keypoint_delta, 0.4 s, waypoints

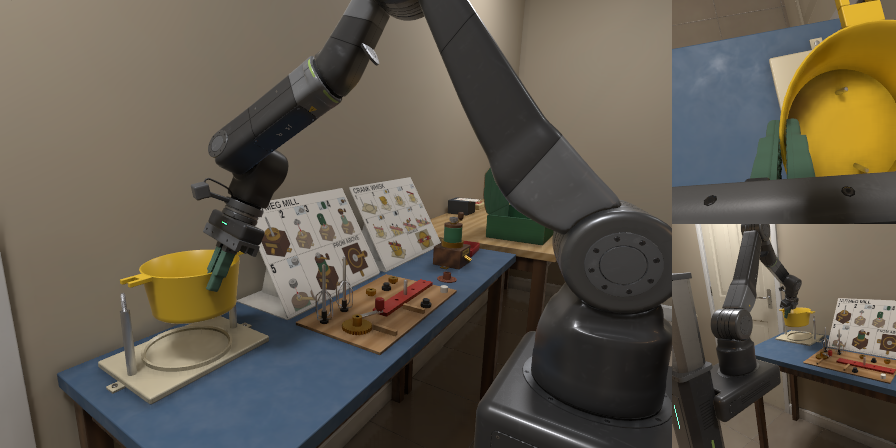R -219 253 682, -39 90 -22, -69 -13 71, 4. Base. Camera 434, 0 21 98, 100 0 0

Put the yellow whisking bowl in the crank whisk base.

R479513511496499504502500498 B500500500
